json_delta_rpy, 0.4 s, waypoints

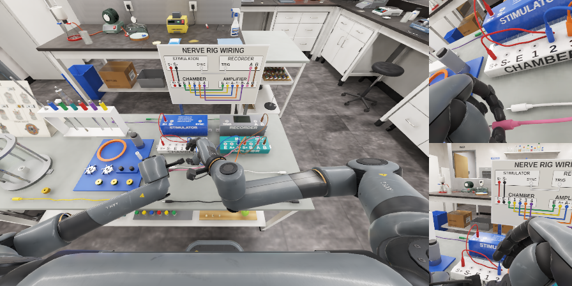R 426 90 213, 24 62 -74, 96 -5 28, 27, tips 17 25 123, 26 69 124, 6 69 124, -13 41 66. L 441 219 47, -4 -8 -100, -85 -52 7, 0, tips 16 -35 107, 25 -55 109, 6 -45 64, -14 -43 57. Base. Head 0 52. Camera 125 0 662, 62 0 -79, 0 -100 0

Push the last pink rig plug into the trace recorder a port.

{"right": {"position": {"x": 0.0, "y": 0.1, "z": -0.2}, "grip": 0.28, "thumb": {"thumb_x": 0.0, "thumb_y": 0.1, "thumb_z": 0.0}, "index": {"index_x": -0.1, "index_y": 0.3, "index_z": 0.0}, "middle": {"middle_x": 0.0, "middle_y": 0.7, "middle_z": 0.1}, "ring": {"ring_x": -0.2, "ring_y": -0.4, "ring_z": -0.2}}, "left": {"position": {"x": -3.2, "y": -21.9, "z": 36.0}, "rotation": {"roll": -14.6, "pitch": 4.5, "yaw": -6.2}, "thumb": {"thumb_x": 2.7, "thumb_y": -9.4, "thumb_z": -4.2}, "index": {"index_x": -1.0, "index_y": 8.8, "index_z": -5.3}, "middle": {"middle_x": 0.0, "middle_y": -0.1, "middle_z": 0.0}, "ring": {"ring_x": 0.2, "ring_y": 0.4, "ring_z": 0.3}}}
